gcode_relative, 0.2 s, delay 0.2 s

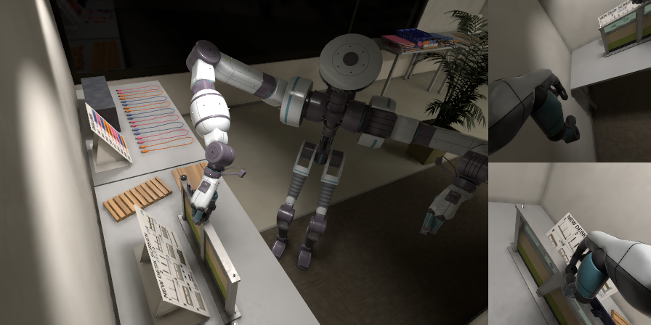R 759 -328 279, 1 0 -100, 98 -18 1, 10, tips 24 36 133, 26 78 135, 9 55 79. L 538 416 388, 0 0 -100, -94 34 -1, 27, tips 24 -25 133, 25 -90 135, 9 -54 93. Base. Camera 1406 23 1150, -74 -25 -63, -38 92 8

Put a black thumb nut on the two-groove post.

T1 G91 G1 X1.1 Y-0.3 Z-0.6 A0.0 B0.0 C0.0 S0.0
T2 G91 G1 X0.0 Y0.0 Z0.0 A0.0 B0.0 C0.0 S26.4
